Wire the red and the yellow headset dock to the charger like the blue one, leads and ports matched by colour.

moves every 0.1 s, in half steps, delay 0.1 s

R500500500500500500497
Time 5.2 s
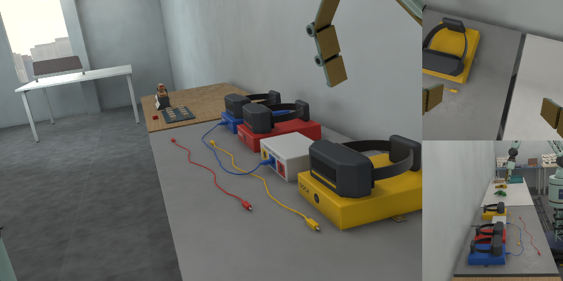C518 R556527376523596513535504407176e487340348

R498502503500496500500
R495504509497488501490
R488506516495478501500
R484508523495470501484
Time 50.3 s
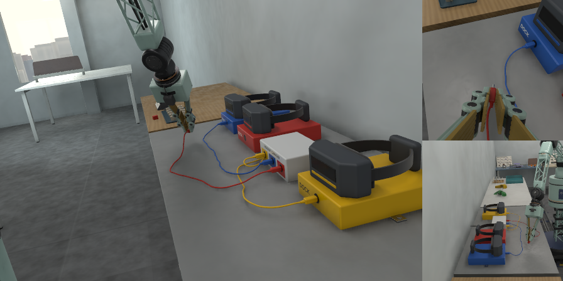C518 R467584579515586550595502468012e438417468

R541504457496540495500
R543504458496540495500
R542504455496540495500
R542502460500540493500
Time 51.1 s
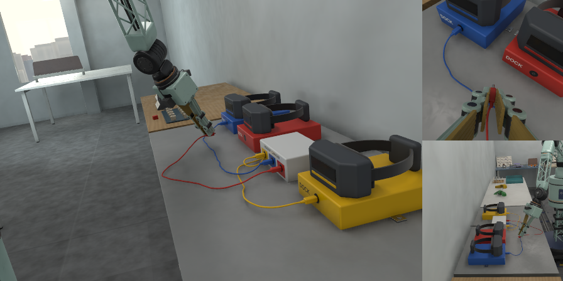C518 R485585561542585531561499421012e436417469

R548512473502538489500
R552516482503538490500
R556520491506538490500
R549522499507532492500
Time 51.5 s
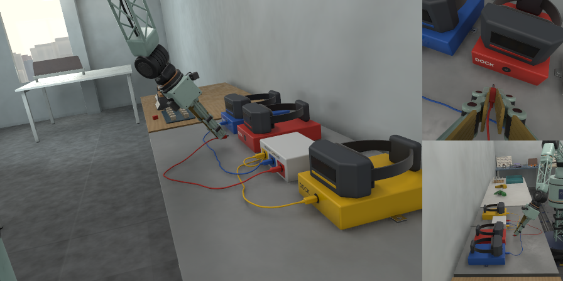C518 R496588556554582519536498407012e437425472

R536520505507522492500
R520510505506512494500
hold
hold
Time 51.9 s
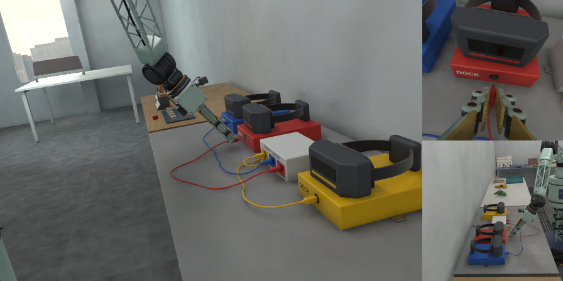C518 R503591556559580514522500402012e438431474

hold
R508502502
R515500506
R518502506
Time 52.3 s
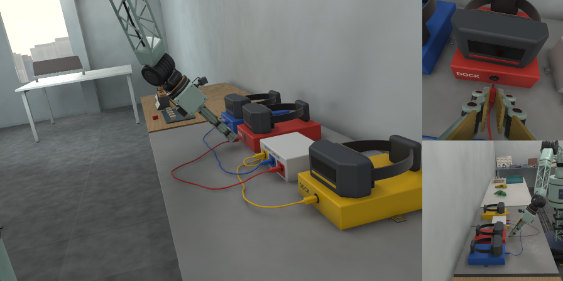C518 R504591557559579514522500403012e438431474

R516500505500498500500
R514500504
R514500504
R516500505
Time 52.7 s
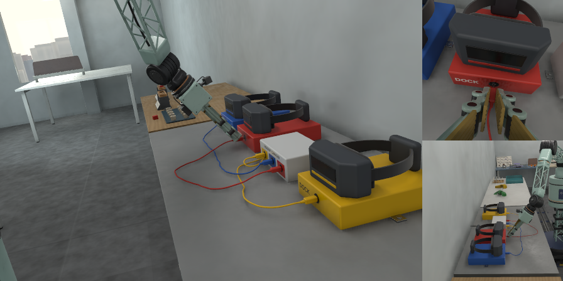C518 R507591557559579514523500403012e440432474

R519500507
R519500507
R519502507
R516502505
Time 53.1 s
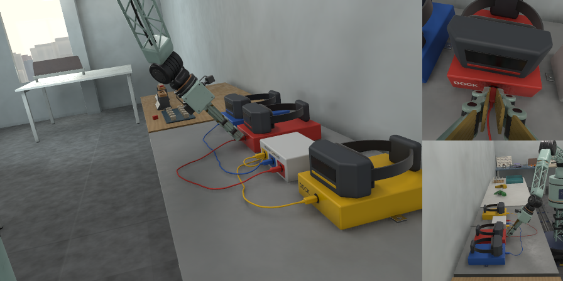C518 R509591558558580514523500403012e442432473

R513502505
R503502502
R495502501
R496500500
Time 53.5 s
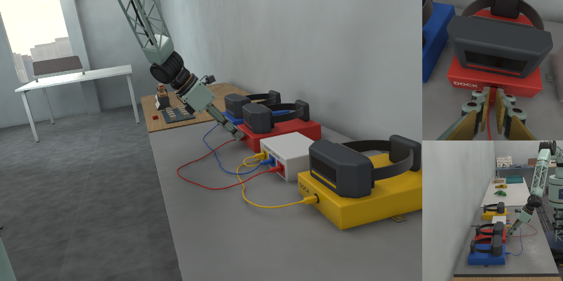C518 R509591558559579515523501403012e441432473

hold
R498500499
hold
hold
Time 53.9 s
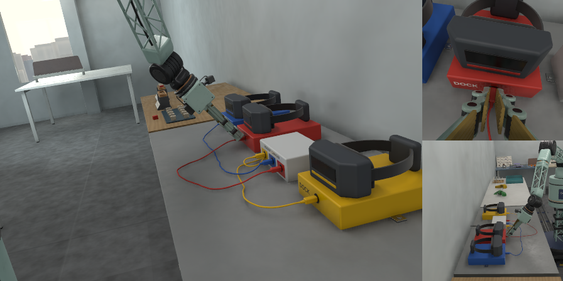C518 R508591558560579515523501403012e441432474

hold
R500500500
R503500499501500498518
R503500502
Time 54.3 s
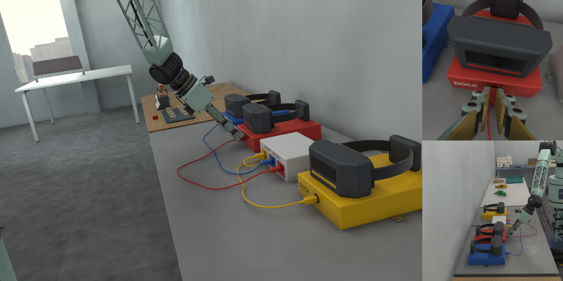C518 R508591558560579515523501403012e441433474

R502500501499500502500
R502500501
hold
hold
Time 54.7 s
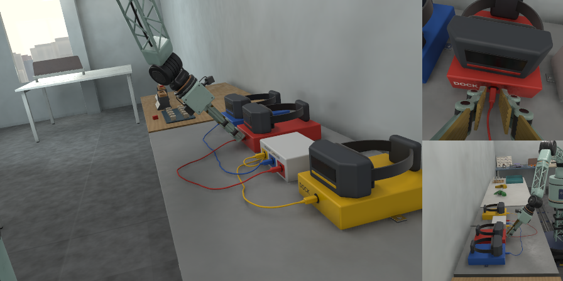C518 R509591558560579514523500403030e441433474

hold
hold
R486478496
R469454494500500500507
R451428488
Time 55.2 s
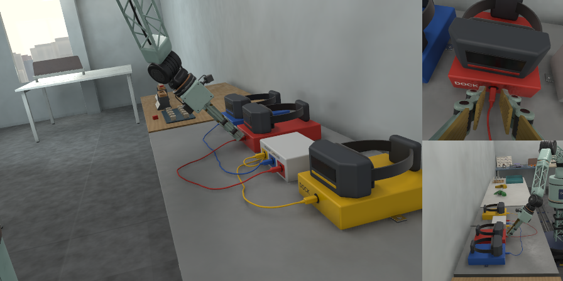C518 R506586557560579515523501403030e439428472

R444416486497500501521
R437408484
R439410485497502501530
R451426488
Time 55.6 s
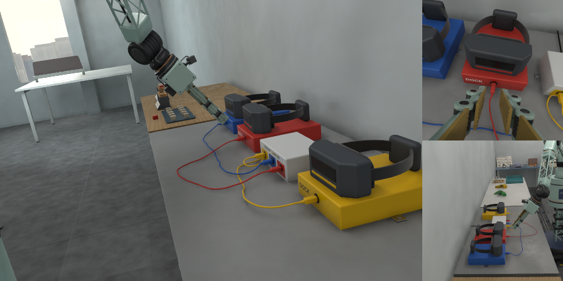C518 R493567554559579516524501403032e430410467

R465444489
R482472494
R493492500
hold
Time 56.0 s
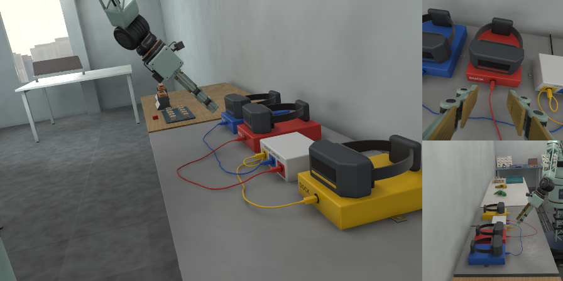C518 R488560553559579515524500403060e426403464

hold
hold
hold
hold
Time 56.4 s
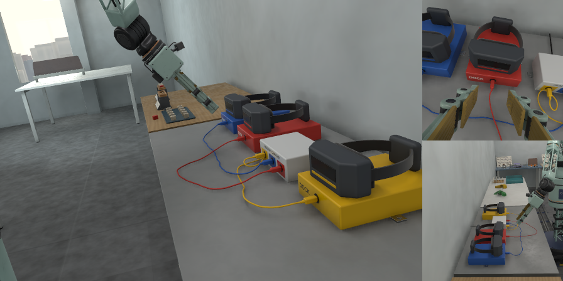C518 R488560553559579514523500403060e426404465

hold
hold
hold
hold
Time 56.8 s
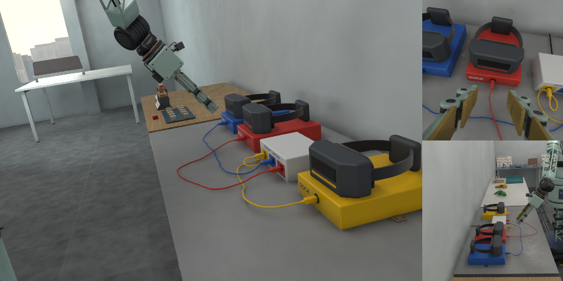C518 R488560553559579514523500403060e426404465

hold
hold
hold
hold
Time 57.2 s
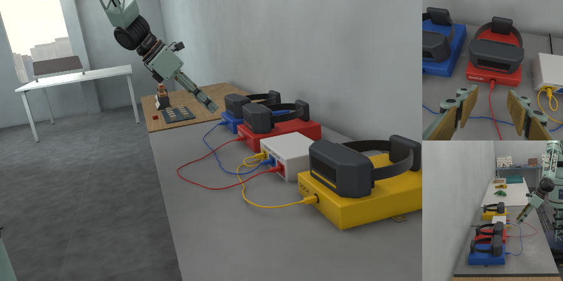C518 R488560553559579514523500403060e426404465

done
